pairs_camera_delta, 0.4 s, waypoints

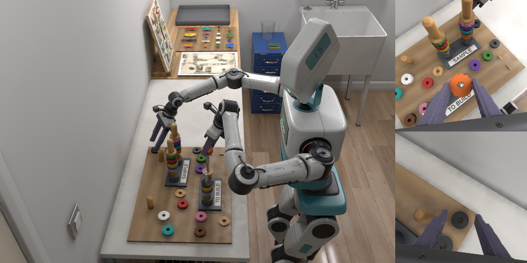R -213 59 1998, -42 81 40, -38 -56 74, 61. L 44 72 1684, -28 61 74, 54 -54 65, 48. Base. Camera 1335, -4 -78 -62

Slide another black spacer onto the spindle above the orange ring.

R: position x=+0 y=+22 z=+17 rotation rx=+0.0 ry=+0.0 rz=+0.1 | L: position x=+2 y=+32 z=+25 grip=-10 | base forward=+0 left=+0 turn_left=+0.0
